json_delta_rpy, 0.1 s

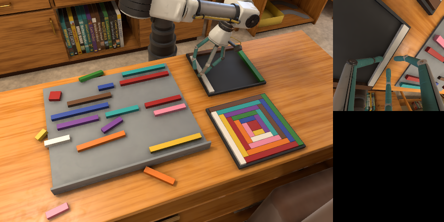R 423 11 31, -1 -34 -94, -3 -94 34, 37, tips 0 -25 199, 22 12 200, -22 13 200. Base. Camera 1135 -414 776, -58 24 -78, 33 94 4

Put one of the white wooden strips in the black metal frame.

{"arm": {"position": {"x": -0.1, "y": -0.4, "z": 7.5}, "rotation": {"roll": 0.0, "pitch": 0.0, "yaw": -1.0}, "grip": 0.23}}
